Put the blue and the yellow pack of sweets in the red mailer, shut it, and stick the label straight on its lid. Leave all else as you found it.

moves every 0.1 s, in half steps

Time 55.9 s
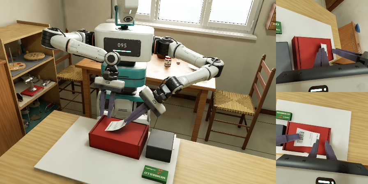C529 R471650449490594468404500529027e406574491 L494650440426566488433429521000e601602497

R546520454 L511544495
R539532468 L504526499
R529542485
R514540495 L500500500
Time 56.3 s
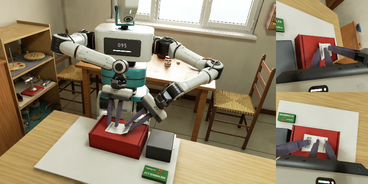C529 R479657443489594468405499530027e417579488 L495655439426566487433429521016e601604498

R504530499
R500516500
hold
hold
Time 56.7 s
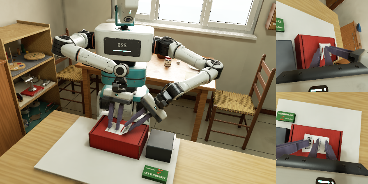C529 R480660442490594467405500530027e417581487 L495655440426566487433429521016e601604498

R501492502 L518484495
R509478499 L538466488499500496500
R541476486 L555456488494500485500
R570490478 L565458492491500472500
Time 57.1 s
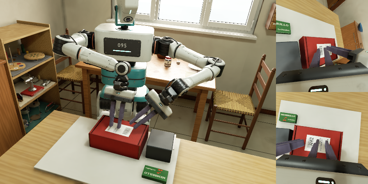C529 R482657442490594468405500530027e421580487 L501651438428568487431431522016e603601500

R555508484 L574460490489500466500
R522516492 L574462490489500464500
R503520498 L572460491489500464500e505454507
R500520500 L568462492491500465500
